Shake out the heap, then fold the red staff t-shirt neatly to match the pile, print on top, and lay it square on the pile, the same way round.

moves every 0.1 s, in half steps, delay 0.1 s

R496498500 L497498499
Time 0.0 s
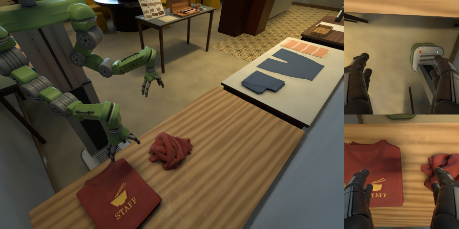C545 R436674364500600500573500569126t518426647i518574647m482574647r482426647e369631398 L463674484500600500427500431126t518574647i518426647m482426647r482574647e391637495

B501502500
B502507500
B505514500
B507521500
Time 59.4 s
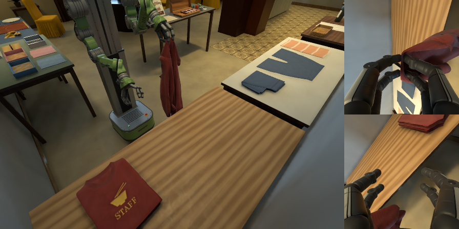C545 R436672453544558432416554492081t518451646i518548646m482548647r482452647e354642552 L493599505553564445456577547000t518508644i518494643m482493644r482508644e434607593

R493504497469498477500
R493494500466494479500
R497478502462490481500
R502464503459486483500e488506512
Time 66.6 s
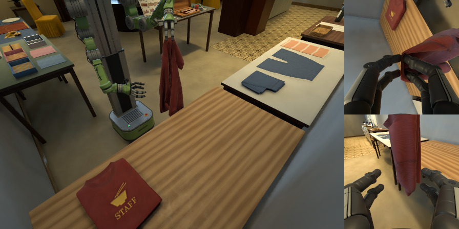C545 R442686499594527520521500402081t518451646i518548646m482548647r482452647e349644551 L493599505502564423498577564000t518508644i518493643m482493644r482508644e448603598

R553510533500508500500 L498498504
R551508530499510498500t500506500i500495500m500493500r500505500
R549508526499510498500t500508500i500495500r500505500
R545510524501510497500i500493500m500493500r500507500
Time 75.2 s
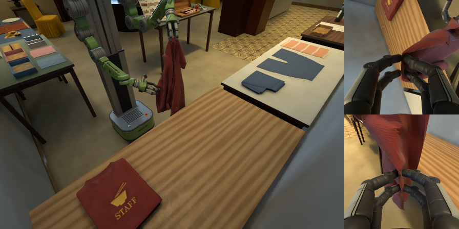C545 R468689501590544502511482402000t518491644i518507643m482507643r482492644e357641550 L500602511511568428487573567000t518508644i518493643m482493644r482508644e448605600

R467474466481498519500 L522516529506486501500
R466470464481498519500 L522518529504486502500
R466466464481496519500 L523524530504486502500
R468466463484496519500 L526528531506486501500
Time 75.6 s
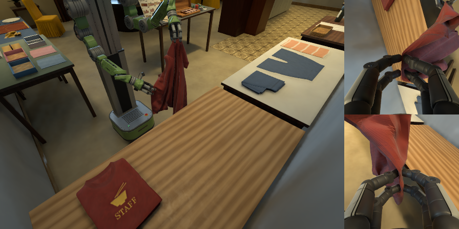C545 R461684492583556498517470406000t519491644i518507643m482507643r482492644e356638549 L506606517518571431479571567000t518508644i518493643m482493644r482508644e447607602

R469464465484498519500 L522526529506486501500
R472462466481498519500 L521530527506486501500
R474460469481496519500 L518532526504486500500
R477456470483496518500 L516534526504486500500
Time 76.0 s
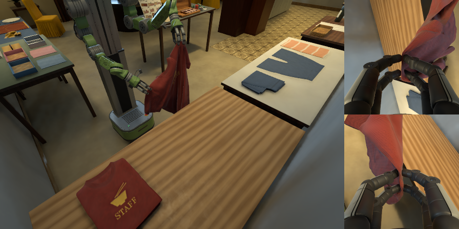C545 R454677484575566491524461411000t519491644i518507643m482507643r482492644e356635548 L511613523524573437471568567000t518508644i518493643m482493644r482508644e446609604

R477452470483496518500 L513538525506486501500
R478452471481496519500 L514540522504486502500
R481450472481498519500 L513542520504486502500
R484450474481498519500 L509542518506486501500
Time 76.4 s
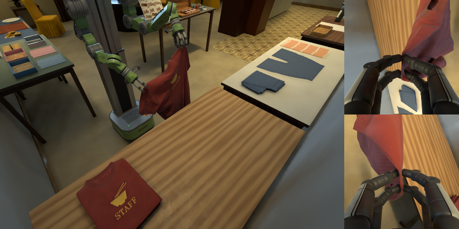C545 R449668477566574484533453418000t519491644i518507643m482507643r482492644e358631545 L515622529529576442463565566000t518508644i518493643m482493644r482508644e445613607

R486452478481496519500 L505540516506486501500
R488454481483496518500 L501538513506486501500
R491454485483496518500 L499536510506488501500
R491456485481496519500 L498534508504488500500
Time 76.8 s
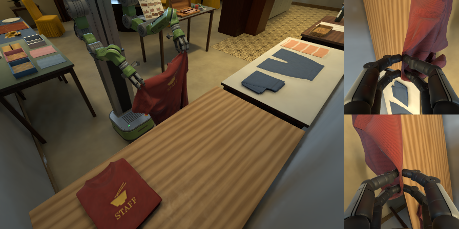C545 R446657471556579474541446426000t519491644i518507643m482507643r482492644e361628543 L517631532534578448455562564000t518508644i518493643m482493644r482508644e442616608

R493458485481498519500 L498534508504486500500
R494460487483498518500 L498534508504486502500
R495460489483496518500 L497532507504486502500
R498462492483496518500 L496530505506486501500
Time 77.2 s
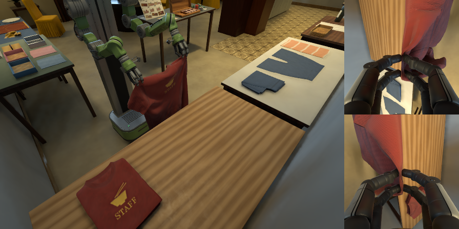C545 R445648467546581464550443435000t519491644i518507643m482507643r482492644e365624541 L517639534538580454448559561000t518508644i518493643m482493644r482508644e440619609

R498476497488498512500 L498518504
hold
hold
hold
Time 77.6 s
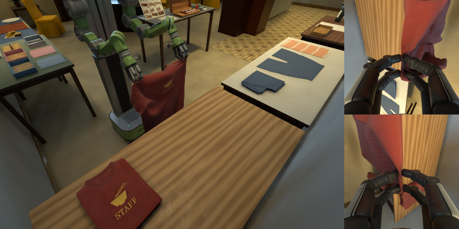C545 R444643466539582458556442441000t519491644i518507643m482507643r482492644e367622540 L517644534540582459444558559000t518508644i518493643m482493644r482508644e439620609

hold
R498498501
hold
hold
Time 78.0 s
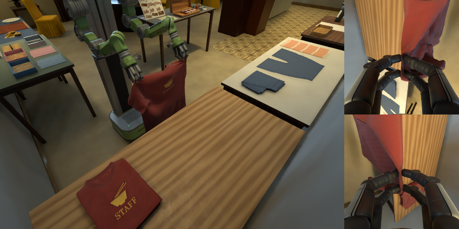C545 R444644466540582458556442441000t519491644i518507643m482507643r482492644e367622540 L517644534540582459444558559000t518508644i518493643m482493644r482508644e439620609

hold
hold
hold
hold
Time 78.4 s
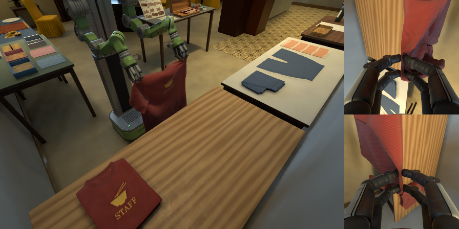C545 R444644466540582458556442441000t519491644i518507643m482507643r482492644e367622540 L517644534540582459444558560000t518508644i518493643m482493644r482508644e439620609

hold
R496412500 L499412503
R494338499 L501338506
R494376499 L501374506
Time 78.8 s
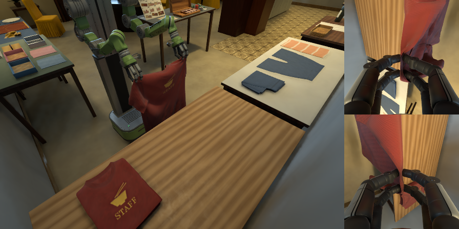C545 R444637465540582458556442441000t519491644i518507643m482507643r482492644e368619539 L517637534540582459444557560000t518508644i518493643m482493644r482508644e440617608

R496472500 L498474504
R498598501 L500598500
R500682500e481546519 L500682500e470588528
R498640501 L499638503
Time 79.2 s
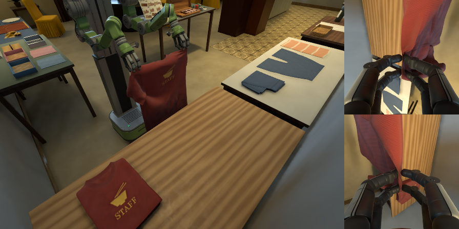C545 R444630465539582458556443441000t519491644i518507643m482507643r482492644e370616538 L518631535540582459444557560000t518508644i518493643m482493644r482508644e442614607

R495532503 L498532504
R498396504e522484479 L497396502
R496314505 L495314503
R495358503 L498356504
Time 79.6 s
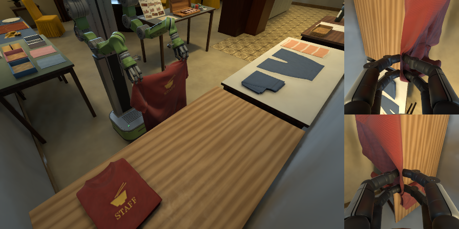C545 R444639465540582458556442441000t519491644i518507643m482507643r482492644e367619540 L518639534540582458444558559000t518508644i518493643m482493644r482508644e440619608

R497462502 L498462504
R500580500 L500580500
R500650500 L500650500
R498614501 L498614501
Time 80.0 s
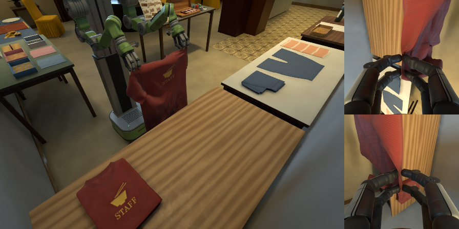C545 R444629465540582458556442441000t519491644i518507643m482507643r482492644e370615538 L518629535540582458444557560000t518508644i518493643m482493644r482508644e442614606

R497538502 L498538504
R495504503
hold
L498498501
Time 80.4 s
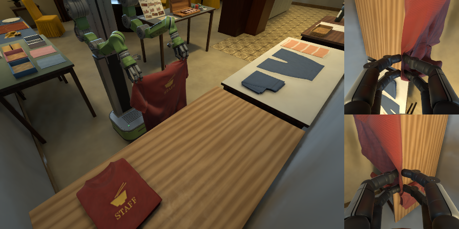C545 R444644465540582458556442441000t519491644i518507643m482507643r482492644e367622541 L518644535540582458444557560000t518508644i518493643m482493644r482508644e439621609

hold
hold
hold
hold
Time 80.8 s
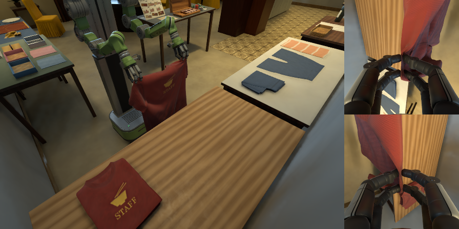C545 R444644465540582458556442441000t519491644i518507643m482507643r482492644e367622540 L518644535540582458444558560000t518508644i518493643m482493644r482508644e439621609

hold
hold
hold
hold
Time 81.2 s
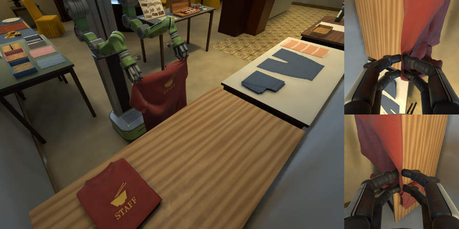C545 R444644465540582458556442441000t519491644i518507643m482507643r482492644e367622541 L518644535540582458444558560000t518508644i518493643m482493644r482508644e439621609

hold
hold
R498502501 L497502502
R498510501e503514498 L497512502e502516499
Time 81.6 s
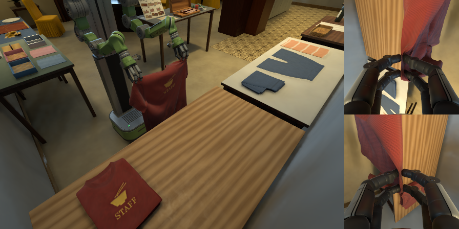C545 R444644465540582458556442441000t519491644i518507643m482507643r482492644e367622540 L518644535540582459444558560000t518508644i518493643m482493644r482508644e439621609

R497522502e503528498 L498522504e503528498
R498532501e503538498 L499532503e503536498
R498540501e503542498 L500540500e502542499
R498550501e500548500 L498550501e500548500
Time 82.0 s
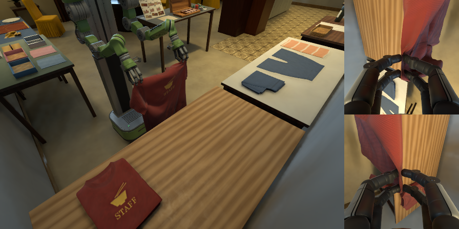C545 R444648465540582458556442441000t519491644i518507643m482507643r482492644e367627540 L518648535540582459444558560000t518508644i518493643m482493644r482508644e439626609

R498554501e500548500 L498552501e500548500
R497550502e500546500 L497548502e500546500
R498542504e502544499 L497544502e502544499
R499540503e502544499 L499542503e502544499
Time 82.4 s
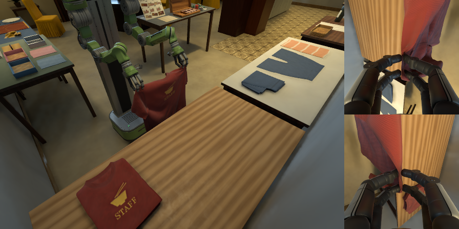C545 R444661465539582458556442441000t519491644i518507643m482507643r482492644e366638541 L518661535540582459444557560000t518508644i518493643m482493644r482508644e439637609

R498542501e502544499 L499542503e502544499
R498544501e502544499 L498542501e502544499
R498540501e502544499 L498540501e502544499
R498540501e503544498 L498540501e502544499
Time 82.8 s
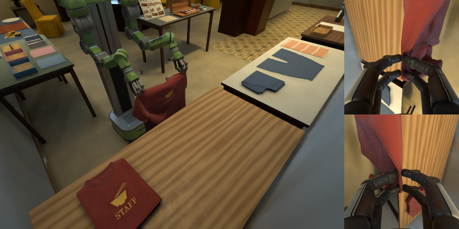C545 R444670465540582458556442441000t519491644i518507643m482507643r482492644e367647541 L518670535540582458444558559000t518508644i518493643m482493644r482508644e439646609

R497542502e502544499 L498542501e502544499
R497542502e502544499 L497542502e502544499
R498540501e502542499 L498542504e502544499
R498540501e503542498 L499538503e502542499
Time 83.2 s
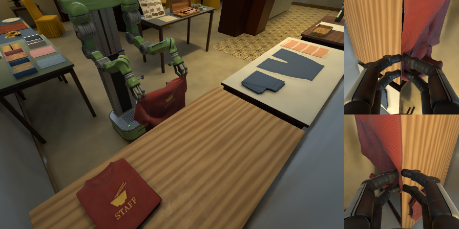C545 R444680465540582458556442441000t519491644i518507643m482507643r482492644e367657541 L518680535540582459444558560000t518508644i518493643m482493644r482508644e439656609

R498540501e502542499 L498540501e502542499
R498538501e502542499 L498540501e502542499
R498534501e503540498 L498534501e503540498
R498526501e504536495 L498524501e505536497
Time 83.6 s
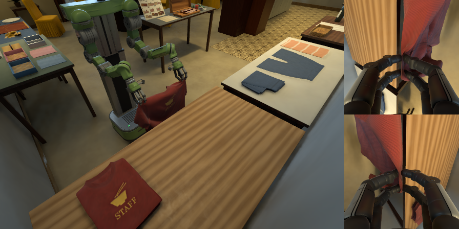C545 R444689465540582458556442441000t519491644i518507643m482507643r482492644e367667541 L518690535540582458444558560000t518508644i518493643m482493644r482508644e439666609

R498516501e503524498 L498516501e503524498
hold
hold
hold
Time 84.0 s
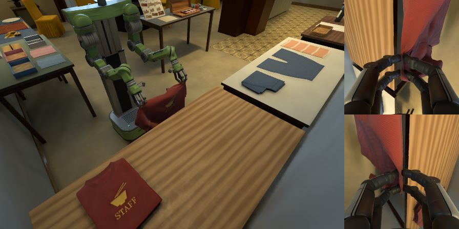C545 R444693465540582458556442441000t519491644i518507643m482507643r482492644e367672540 L518694535540582458444558559000t518508644i518493643m482493644r482508644e439671609

hold
L499500503
R498500501
hold
B504500500
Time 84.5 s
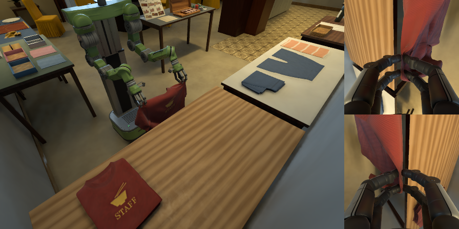C545 R444693465540582458556442441000t519491644i518507643m482507643r482492644e367672540 L518694535540582459444558560000t518508644i518493643m482493644r482508644e439671609

B509500500
B513500500
B518500500
B523500500
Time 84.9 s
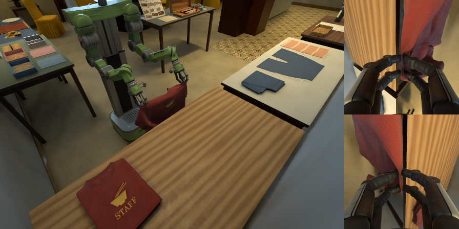C545 R447693462540582458556442441000t519491644i518507643m482507643r482492644e369672538 L520693532540582458444558559000t518508644i518493643m482493644r482508644e442671606

B527500500
B531500500
B536500500
B539500500
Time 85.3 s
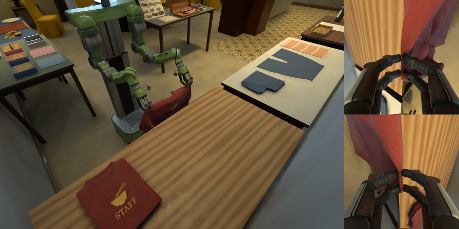C545 R454693454540582458556442441000t519491644i518507643m482507643r482492644e377672529 L528694524540582458444558560000t518508644i518493643m482493644r482508644e450671598

B543500499
B546500499
B549500500
B552500500
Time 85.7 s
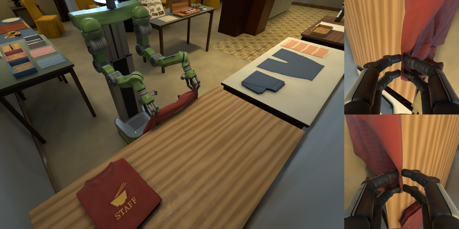C545 R468694439539582458556442441000t519491644i518507643m482507643r482492644e390672516 L542694508540582458444558560000t518508644i518493643m482493644r482508644e462671584

B554500500
B555500500
B557500500
B559500499
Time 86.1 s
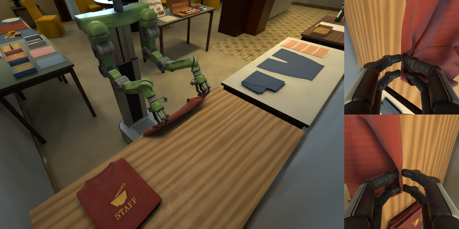C545 R485693421539582458556442441000t519491644i518507643m482507643r482492644e406672499 L559694491540582458444557560000t518508644i518493643m482493644r482508644e479671567

B559500499
B560500500
B560500500
B559500500
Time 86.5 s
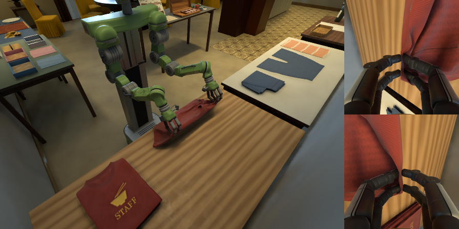C545 R501694405539582458556442441000t519491644i518507643m482507643r482492644e424672480 L575694474540582458444557560000t518508644i518493643m482493644r482508644e497671548

B558500500
B557500500
B555500500
B553500499
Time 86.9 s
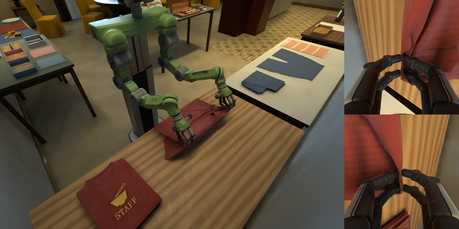C545 R520693384539582458556442441000t519491644i518507643m482507643r482492644e442672461 L595694453540582458444557560000t518508644i518493643m482493644r482508644e514671529

B551500499
B548500500
B544500500
B541500500
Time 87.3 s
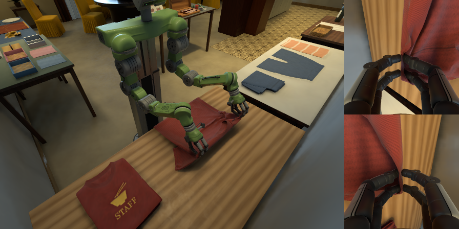C545 R535694367539582458556442441000t519491644i518507643m482507643r482492644e457672445 L610694437540582458444557560000t518508644i518493643m482493644r482508644e530671513

B538500500
B534500500
B530500500
B526500500
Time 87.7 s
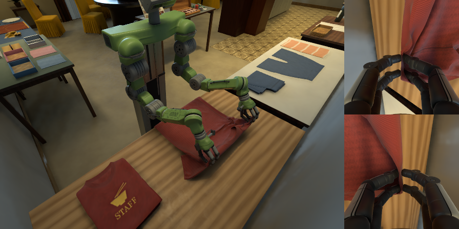C545 R546694356539582458556442441000t519491644i518507643m482507643r482492644e469672433 L621694425540582458444557560000t518508644i518493643m482493644r482508644e541671501

B521500500
B516500500
B512500500
B507500500
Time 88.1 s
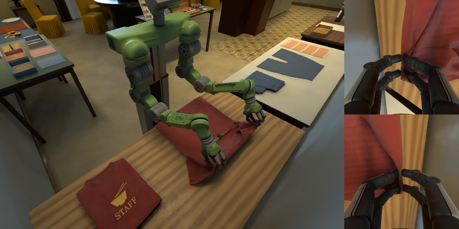C545 R552694349539582458556442441000t519491644i518507643m482507643r482492644e475672426 L627694419540582458444557560000t518508644i518493643m482493644r482508644e548671494

hold
hold
hold
hold
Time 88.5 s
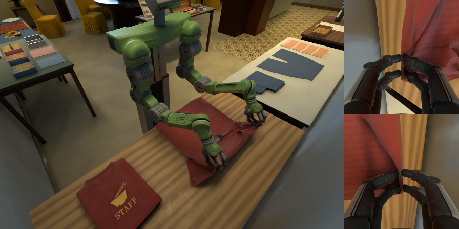C545 R553693349539582458556442441000t519491644i518507643m482507643r482492644e476672424 L627694418540582458444558560000t518508644i518493643m482493644r482508644e549671492

hold
R500500500
hold
hold
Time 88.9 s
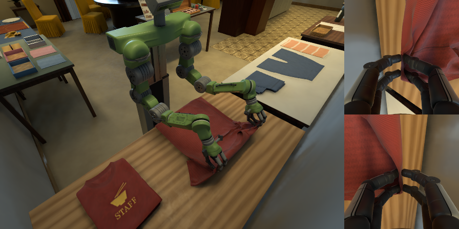C545 R553694349539582458556442441000t519491644i518507643m482507643r482492644e477672424 L627694418540582458444557560000t518508644i518493643m482493644r482508644e549671492

hold
hold
hold
hold
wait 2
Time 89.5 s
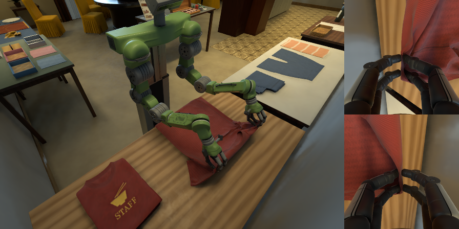C545 R553694349539582458556442441000t519491644i518507643m482507643r482492644e477672424 L627694418540582458444558560000t518508644i518493643m482493644r482508644e549671492

hold
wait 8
R512504488 L512502488
R525510475 L523508476
R531512470 L527514472
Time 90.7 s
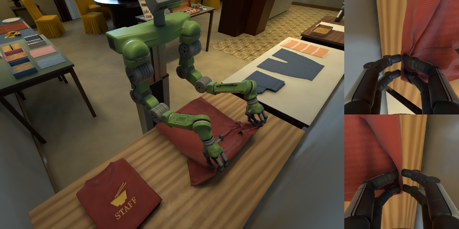C545 R555694347539582458556442441000t519491644i518507643m482507643r482492644e478672423 L629694416540582458444558560000t518508644i518493643m482493644r482508644e550671491

R531514470 L529514471
R527514472 L525514473
R525514473 L525514475
R524514474 L525514475
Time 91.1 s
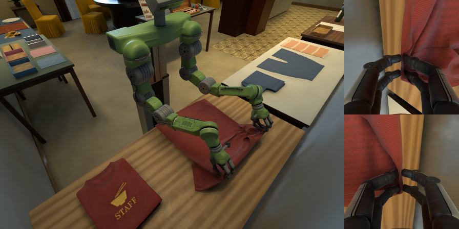C545 R561697341539582458556443440000t519491644i518507643m482507643r482492644e483670418 L635697410539582459444557560000t518508644i518493643m482493644r482508644e556669486

R524516474 L525516475
R524518474 L522518475
R524518474 L522518475
R524518474499498498500 L522518475
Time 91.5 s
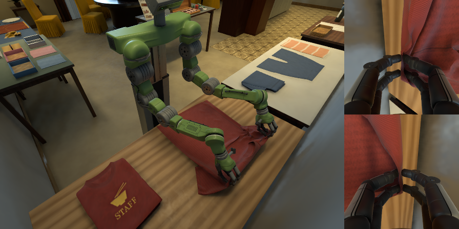C545 R568702334539582458556443440000t519491644i518507643m482507643r482492644e488668413 L641702404539582459444557560000t518508644i518493643m482493644r482508644e560667482

R522520475 L523520476
R520522476 L521522477
R520524476 L521524477
R521526477 L520526476
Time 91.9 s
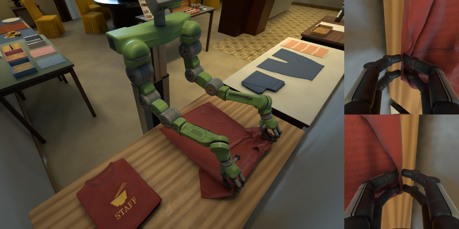C545 R573707328540582458557442441000t519491644i518507643m482507643r482492644e493666408 L647707398539582459444557560000t518508644i518493643m482493644r482508644e565665477

R521526477500500500500 L519526477
R520528479 L520528479
R516526481 L518526480
R508516490 L510516489
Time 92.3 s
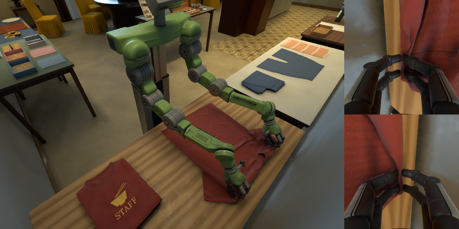C545 R579714323539582459557443441000t519491644i518507643m482507643r482492644e497663404 L652714393539582459444557560000t518508644i518493643m482493644r482508644e570662472

R501502497
hold
hold
hold
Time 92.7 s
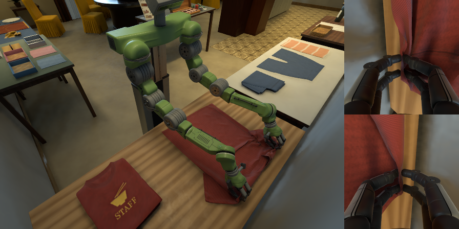C545 R579715322540582458557443441000t519491644i518507643m482507643r482492644e499662402 L653715392540582458444558560000t518508644i518493643m482493644r482508644e571662471

R498500501
R498502501
hold
R499498503
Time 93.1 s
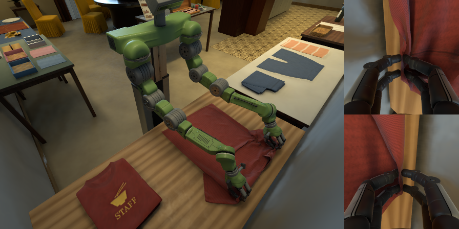C545 R579716322540582458557443441000t519491644i518507643m482507643r482492644e499662402 L653715392540582458444557560000t518508644i518493643m482493644r482508644e571662471

hold
R498498501
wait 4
Ri500465476m500466476 Li500536474m500537473r500462473
Rt500517490i500476485m500476485r500526484 L498498501t500484490i500526484m500526483r500473483
Rt500499499i500499498m500499498r500503497 Lt500502499i500502498m500503497r500497497
Rt500486502i500517503m500516503r500485502 Lt500515502i500483503m500484502r500515502
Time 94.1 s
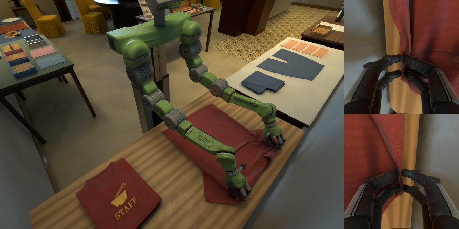C545 R580716322540582458557443441000t519491644i518507643m482507643r482492644e499662402 L653715392540582458444558560000t518508644i518493643m482493644r482508644e571662471

Rt500483503i500521504m500520504r500481503 Lt500517503i500479504m500481503r500519503
Ri500520504m500520504r500480504 Lt500515503i500480503m500481503r500520503
Rt500495501i500508501m500509501r500491501 Lt500506501i500491501m500491501r500509501
Rm500502500r500498500 Lt500501500i500498500m500498500r500502500
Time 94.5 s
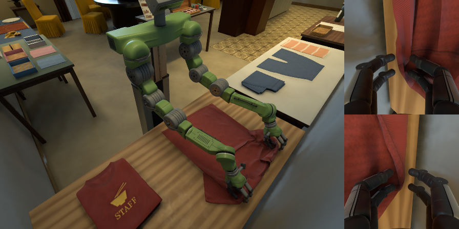C545 R580716322540582458557443441034t519475647i518524646m482524647r482476646e499662402 L653715392540582458444558560033t518525647i518476647m482476646r482524647e571662471

Ri500499500m500499500r500501500 Lt500499500
Rr500501500 Li500502500
Rm500499500r500501500 Lt500495499i500507499m500507499r500493499
Lt500492498i500511497m500511497r500489497
